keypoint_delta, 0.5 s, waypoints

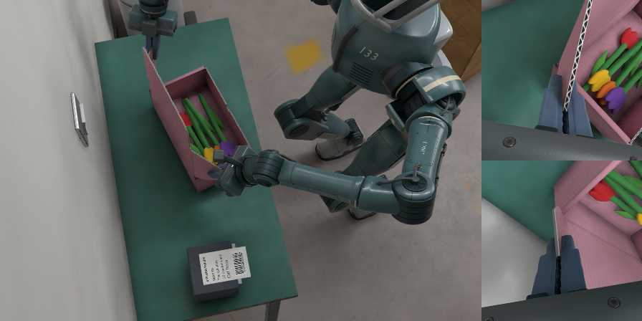R -246 1454 918, -11 90 -41, 98 3 -20, 2. L -85 1473 599, -60 75 27, 44 3 90, 2. Base. Camera 1648, -1 92 39, 100 2 0

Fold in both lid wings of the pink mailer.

R543505489467497517453497506 L519507553473495440490495445 B500500500
